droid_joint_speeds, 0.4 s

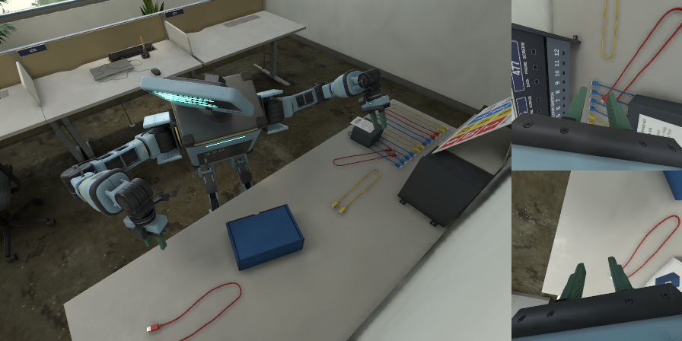R joints 140 56 -85 100 -85 104 -101, 531 -331 170, 16 -6 -99, 57 82 4, 40. L joints 150 117 -79 107 -90 90 -93, 323 660 179, 61 9 -79, -78 -12 -61, 34. Torso joints 326. Base. Camera 992 -138 912, -64 20 -74, 34 94 -4

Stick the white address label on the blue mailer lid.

[0.00, 0.02, 0.00, 0.02, 0.00, 0.00, 0.00, 0.64, 0.01, 0.01, 0.01, 0.02, 0.00, 0.01, 0.00, 0.69, 0.000, -0.044, -0.040, 0.179]
